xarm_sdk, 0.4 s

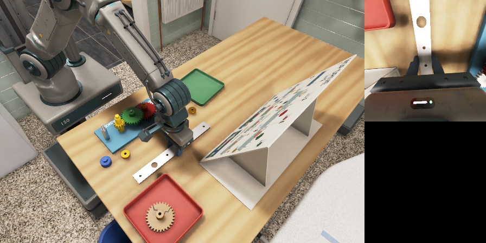R 619 91 15, 1 2 -100, -100 8 0, 31. Base. Camera 885 -177 617, -41 47 -78, 74 68 1
arm.set_servo_cartesian([618.9, 91.4, 15.2, -179.8, 1.0, -94.3])
arm.set_gripper_position(242)
base.move(0.0, 0.0, 0.0)

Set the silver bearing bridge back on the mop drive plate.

arm.set_servo_cartesian([608.1, 92.1, 51.8, -179.8, 1.0, -94.4])
arm.set_gripper_position(0)
base.move(-0.1, 0.1, 0.0)
